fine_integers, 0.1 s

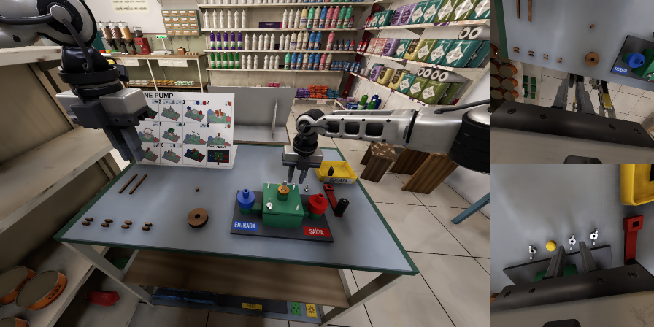R 529 -199 60, 0 0 -100, -17 -98 0, 27. L 412 211 262, 1 0 -100, -13 -99 0, 16. Base. Head -3 38. Camera 126 -4 452, 79 -4 -62, -5 -100 0
52907,-19925,6009,-31257,2755,-17,2700,41244,21095,26210,-31320,2094,-95,1589,0,0,0,-511,6642

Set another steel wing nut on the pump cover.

52889,-19910,5710,-31258,2748,-24,2700,41246,21096,26212,-31325,2102,-96,1589,11,-14,-2,-526,6624
